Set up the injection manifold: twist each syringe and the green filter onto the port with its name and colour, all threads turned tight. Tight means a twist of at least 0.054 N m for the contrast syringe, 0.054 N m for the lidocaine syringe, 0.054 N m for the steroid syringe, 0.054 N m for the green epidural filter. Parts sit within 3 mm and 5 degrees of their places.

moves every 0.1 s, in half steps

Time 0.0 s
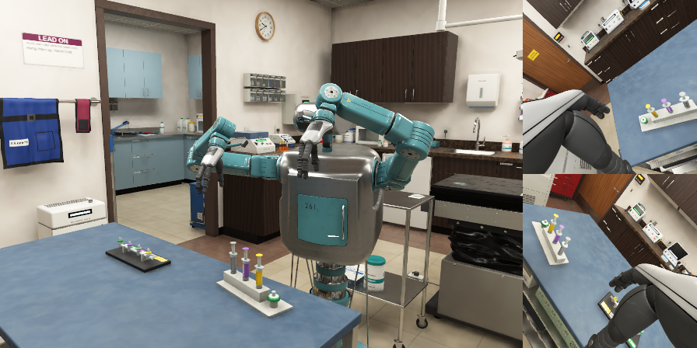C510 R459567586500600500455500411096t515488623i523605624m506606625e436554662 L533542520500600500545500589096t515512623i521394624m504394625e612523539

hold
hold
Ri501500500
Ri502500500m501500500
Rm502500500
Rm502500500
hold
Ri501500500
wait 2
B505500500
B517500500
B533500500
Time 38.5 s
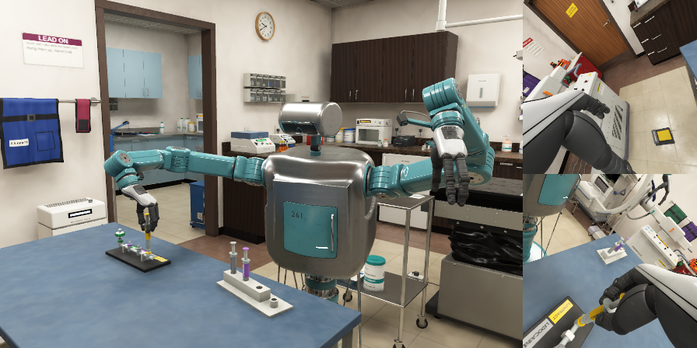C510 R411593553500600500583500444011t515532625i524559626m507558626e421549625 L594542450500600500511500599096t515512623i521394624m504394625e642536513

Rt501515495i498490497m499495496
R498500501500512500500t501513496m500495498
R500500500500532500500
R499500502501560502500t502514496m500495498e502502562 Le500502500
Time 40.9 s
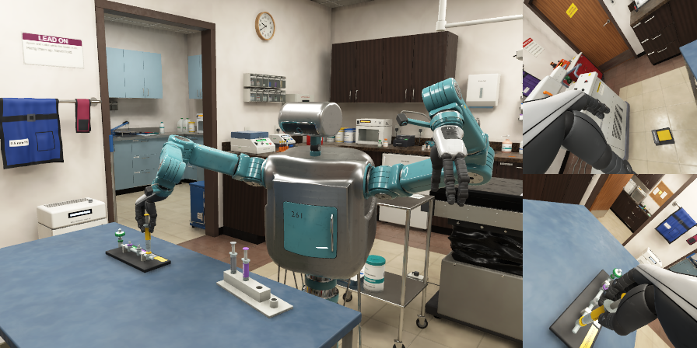C510 R411593553500600499424500565007t512535624i525556625m506558625e426538608 L594542451500600500511500599096t515512623i521394624m504394625e642536513

R502500499502534499500
R502500499502514499500
R502500499
Rt511517494
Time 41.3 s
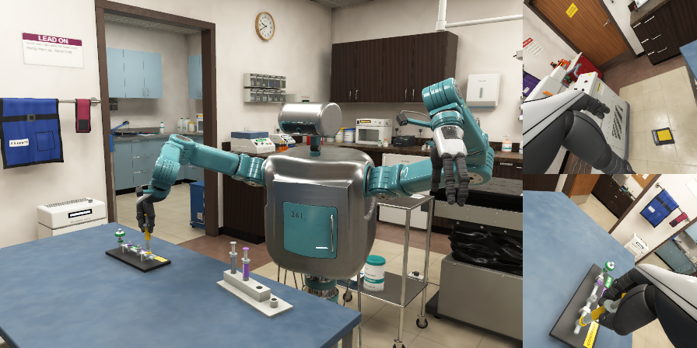C510 R411593552500600500434500576008t512535624i525557626m506560625e428537605 L594542451500600500511500599096t515512623i521394624m504394625e642536513

Rt509513496i497492497m500492497
Rt503505499i499497499m500497499
Rt499500500i500501500m500501500
Rt499499500
R502500499500498500500t500498500i500502500m500502500
R500498500t500497500i500502500m500502500
R500494500500498500500t501495500i500506500m500505500
R500480500t502489500i501513499m500511499
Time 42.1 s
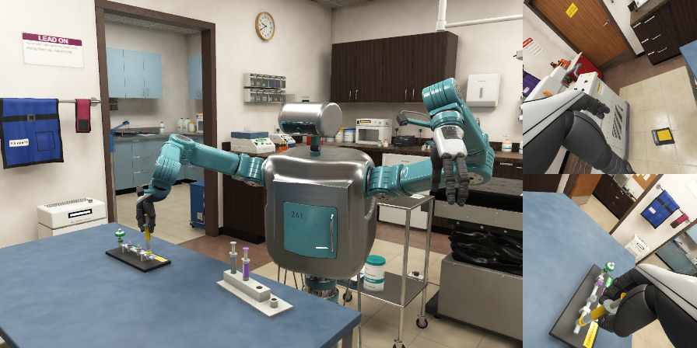C510 R411593552500600500434500575015t511532624i525560626m506563625e428537605 L594542451500600500511500599096t515512623i521394624m504394625e642536513

R500460500t503489500i499514499m500511499
R500432500i499510500m500507500e514462504
R504414499500498500500i499504500e526440503
R524412491500486500500t501499501e530438502
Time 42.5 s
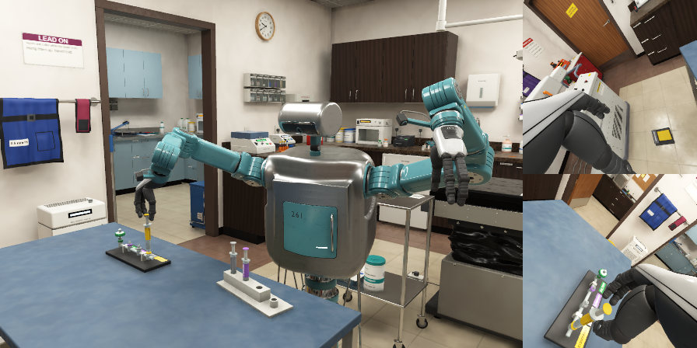C510 R412580552500600500433500574037t514522624i524573625m506573625e431529605 L594542451500600500511500599096t515512623i521394624m504394625e642536513

R548428479500468500500e528448502
R577462465500448500500e524462495
R601500453500434500500t501500500e517478489
R614520447502426499500e517486480
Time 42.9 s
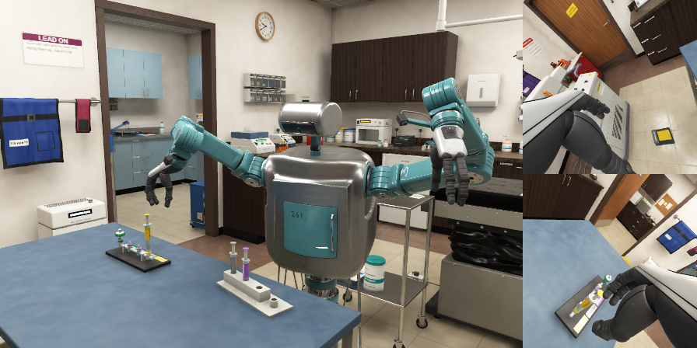C510 R427571546499600500412499547037t515521625i524573625m506573625e436521605 L594542451500600500511500599096t515512623i521394624m504394625e642536513

R618524446501424498500e517490474
R618526446499424498500e518494470
R616526447499424498500e519496467
R616526447499424498500e522498462
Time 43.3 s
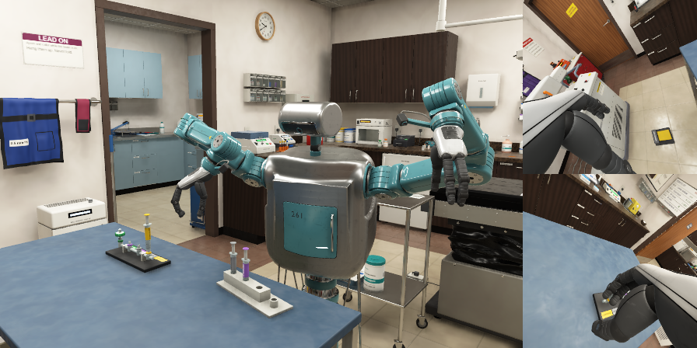C510 R451577535499600500400499494037t515521624i524573625m506573625e440519598 L594542451500600500511500599096t515512623i521394624m504394625e642536513

R616526447499426498500e523500460
R610526450499428498500e525504457
R601526453499434498500
R575528465499450498500
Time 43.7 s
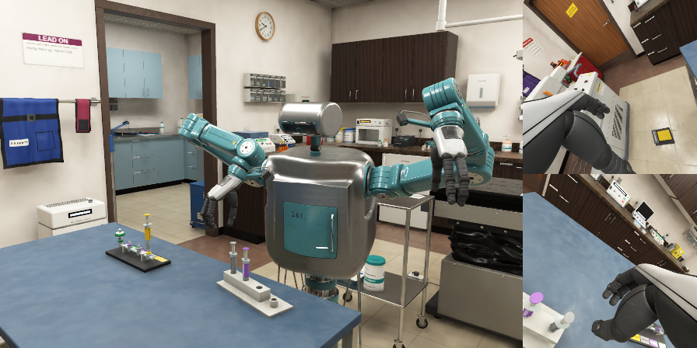C510 R474582524499600501416500445037t515521624i524573625m506573625e445520589 L594542451500600500511500599096t515512623i521394624m504394625e642536513

R548528477499470498500
R521520487499486498500
hold
hold
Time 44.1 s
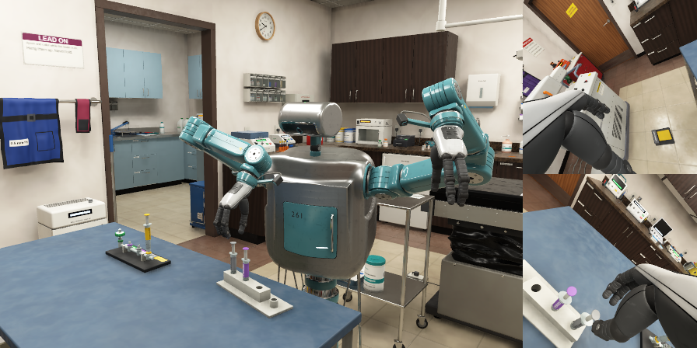C510 R481586521500600501425500433037t515521624i524573625m506573625e446522586 L594542450500600500511500599096t515512623i521394624m504394625e642536513

R498500501
hold
hold
R500518500t500501500
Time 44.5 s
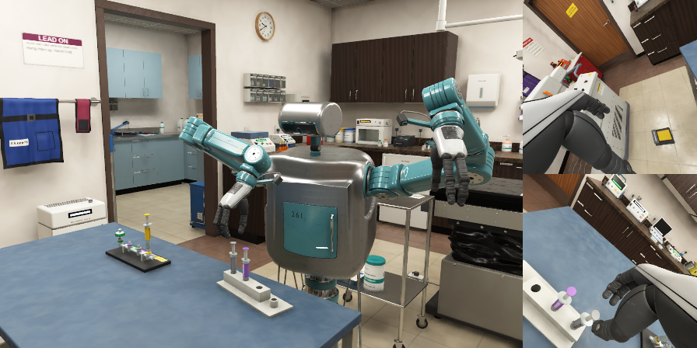C510 R481586521500600500425500434037t515521624i524573625m506573625e446522586 L594542451500600500511500599096t515512623i521394624m504394625e642536513

R501536502t500506499i499498500m500498500
R501554502t500502500
R500562500t500504499e499524482
R500560500t501509498i500496499m500495498e497522484
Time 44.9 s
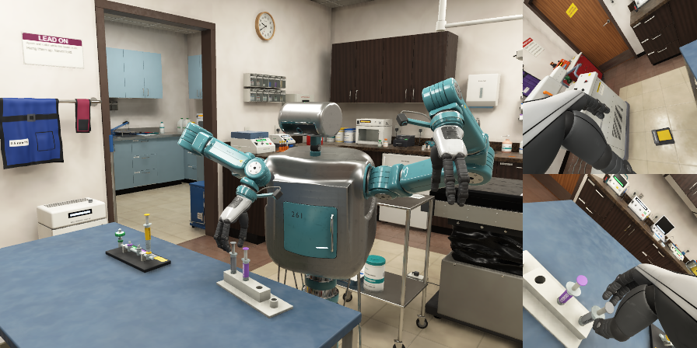C510 R481598522500600501425500434031t515525624i523571625m506571625e446526583 L594542450500600500511500599096t515512623i521394624m504394625e642536513

R500550500t500499500i500499500m501500500e498520486
R500538500e500518487
R500528500e500512492
R500516500
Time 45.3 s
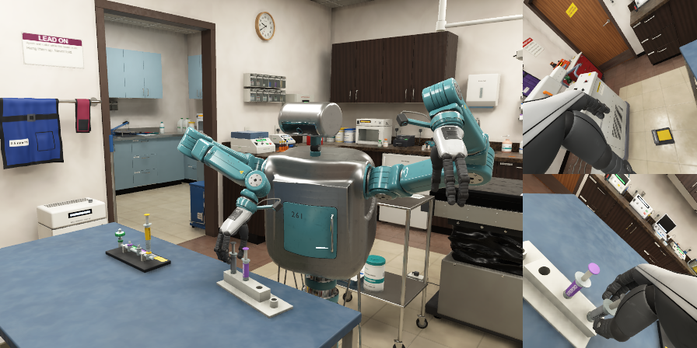C510 R481605521500600500425500434032t515524624i523570625m507571625e446530580 L594542450500600500511500599096t515512623i521394624m504394625e642536513

hold
hold
hold
Rt500502500i500498500m500498500
Rt500504500i500496500m500495500
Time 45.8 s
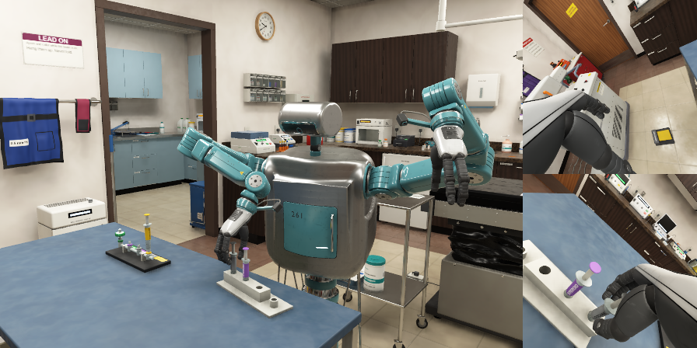C510 R481605521500600500425500434030t515524624i523570625m507570625e446530580 L594542450500600500511500599096t515512623i521394624m504394625e642536513

hold
Rt500504500i500496500m500495500
Rt500503500i500496500m500495500
Rt500503500i500496500m500495500
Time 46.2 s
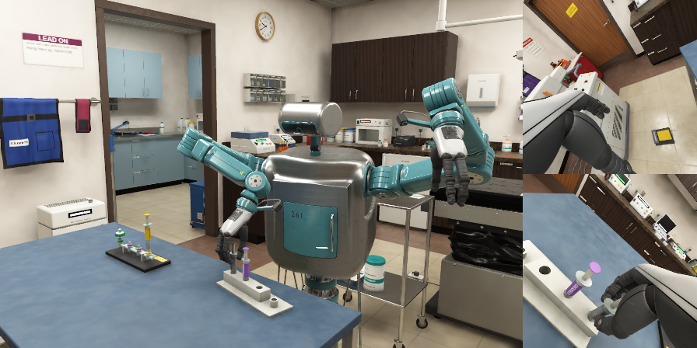C510 R481605521500600500425500434020t515529624i523565625m507563625e446530580 L594542450500600500511500599096t515512623i521394624m504394625e642536513

Rt500503500i500496500m500495500
Rt500503500i500496500m500495500
Rt500503500i500496500m500495500
Rt500504500i500496500m500495500
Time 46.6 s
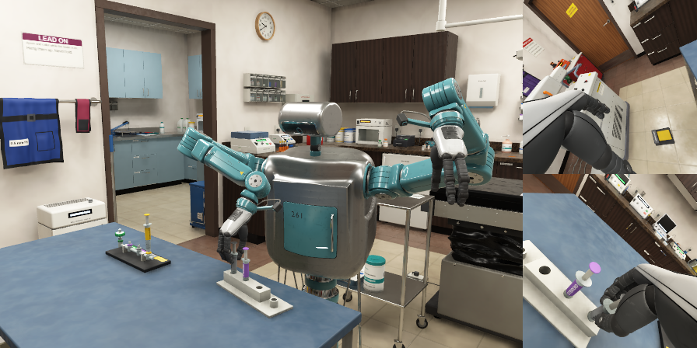C510 R481605521500600500425500434013t516532624i523560625m507558625e446530580 L594542450500600500511500599096t515512623i521394624m504394625e642536513

Rt500499500i500496500m499500500
Ri500496500
Rt500503499i500500499m500498499
Rt500509498i500499499m500495498
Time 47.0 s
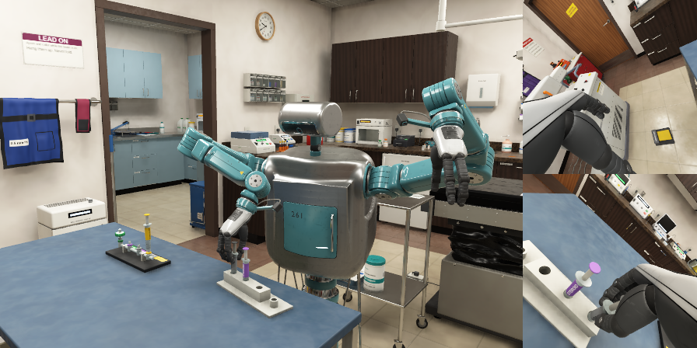C510 R481605521500600500425500434012t515531624i524558625m506557625e446530580 L594542450500600500511500599096t515512623i521394624m504394625e642536513

R500498500
R500480500t500507499
R500458500i499497499
R500434500t500507498m500495498
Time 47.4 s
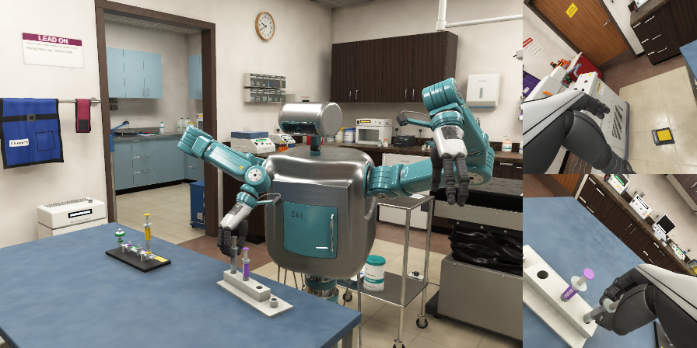C510 R481600522500600500425500434010t516533624i524558625m506557625e446528581 L594542450500600500511500599096t515512623i521394624m504394625e642536513

R500414500i499496499
R497404503500498500500t500509497e503454537
R490406509500494500500
R466422527500482500500
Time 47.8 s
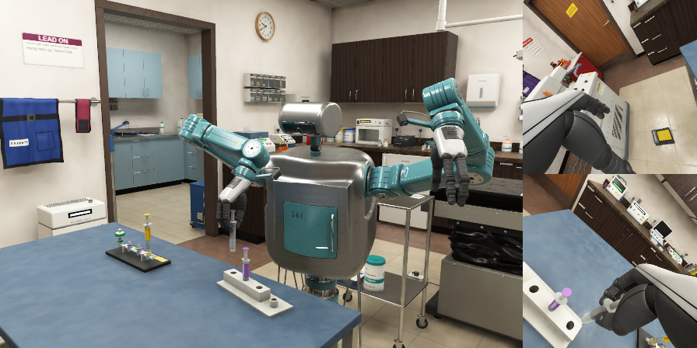C510 R479580523500600500428500431009t516533624i524558625m507557625e445520589 L594542450500600500511500599096t515512623i521394624m504394625e642536513

R440444549500468500500
R416474567500458500500
R406496576500452500500i499496499m499494498e418562644
R403506579500448500500t500510497i499495498m499493497e434576651
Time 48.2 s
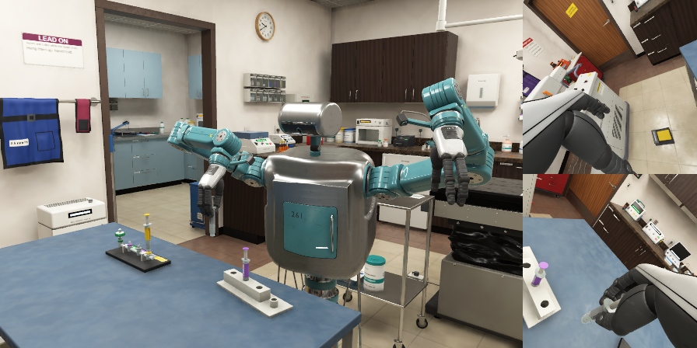C510 R461575537500600500452500412009t516533624i523558625m507557625e430527613 L594542450500600500511500599096t515512623i521394624m504394625e641536513

R403508581500448500500t501511497
R401508582501448502500
R401508580502448501500
R399508580502448501500t500511497
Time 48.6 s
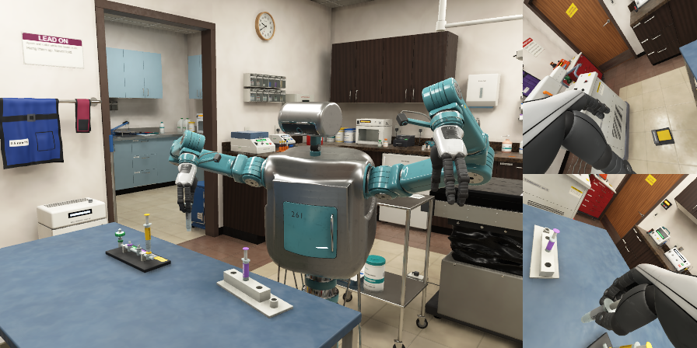C510 R441577554500600500488500401009t516533624i523558625m506556625e423546642 L594542451500600500511500599096t515512623i521394624m504394625e642536513

R401508580501448502500
R400508578501446502500
R398506570501446502500
R392508543502442501500
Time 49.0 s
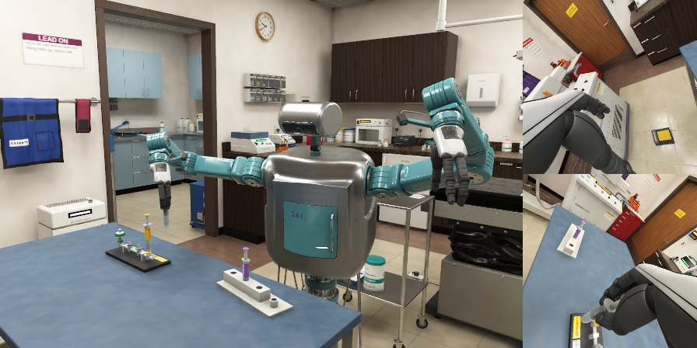C510 R419578569501600499526499404009t516533624i523558625m506556625e426558656 L594542451500600500511500599096t515512623i521394624m504394625e642536513

R388508510502442501500
R408516473501452502500e482450420
R435526450501466502500
R463534459501480504500
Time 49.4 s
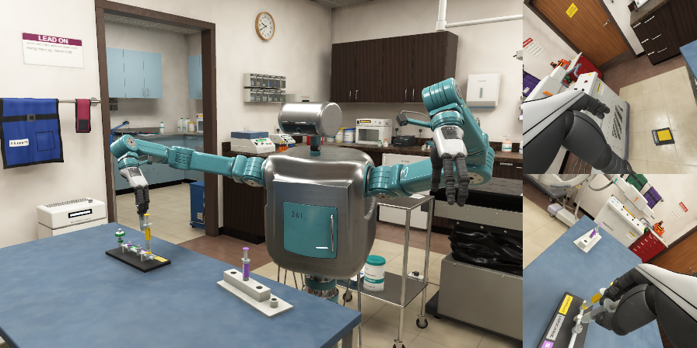C510 R402582564501600499555499416009t516533624i523558625m506556625e422550642 L594542450500600500511500599096t515512623i521394624m504394625e642536513

R483542478501490504500
R493528492
Rt500508498i500497499m500495498
hold
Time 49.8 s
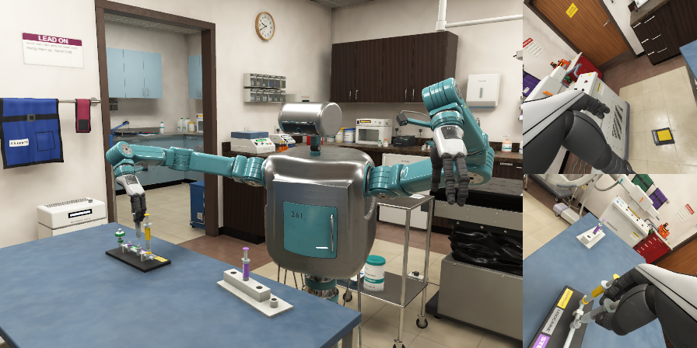C510 R401587562500600499557500418009t516533624i524558625m506556625e422550638 L594542451500600500511500599096t515512623i521394624m504394625e642536513

hold
R500510500503500503500
R499518498504500505500
R501520498
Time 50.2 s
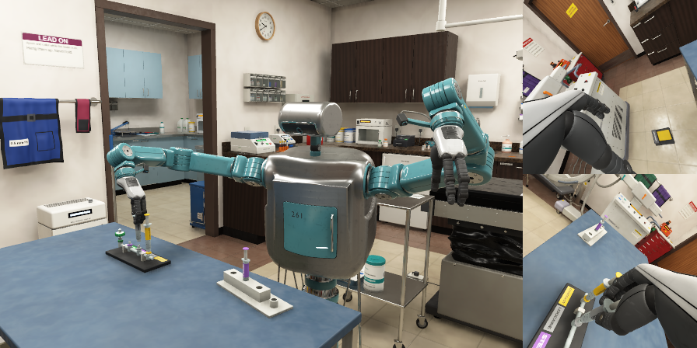C510 R401589562498600501557502418009t516533624i524558625m507556625e422550638 L594542450500600500511500599096t515512623i521394624m504394625e642536513

R500518500
R500514500
R500510500
R500508500
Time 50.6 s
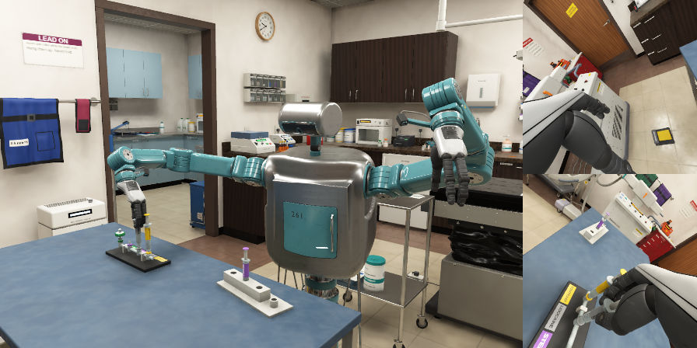C510 R401592562497600501557502418009t516533624i524558625m507556625e422551639 L594542450500600500511500599096t515512623i521394624m504394625e642536513

R500506500
R500504500500508500500
R500502500499516498500
R500502500499526498500t500509497m499494497
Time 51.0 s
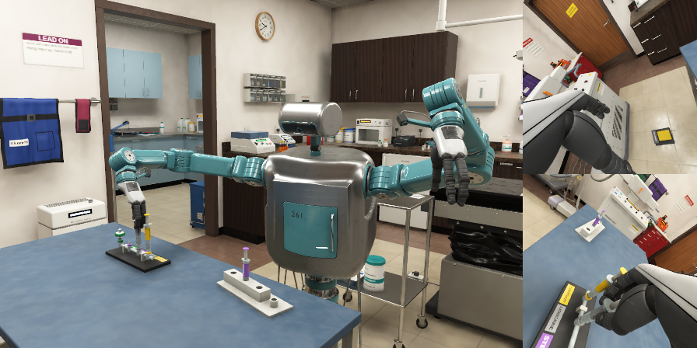C510 R401593562498600501550502413009t516533624i524558625m507557625e422552640 L594542451500600500511500599096t515512623i521394624m504394625e642536513

R498502501498538499500t500510497i499496499
R501502502498566499500t500511497m499493497
R501502502498592499500
R500502500498602499500t501511497
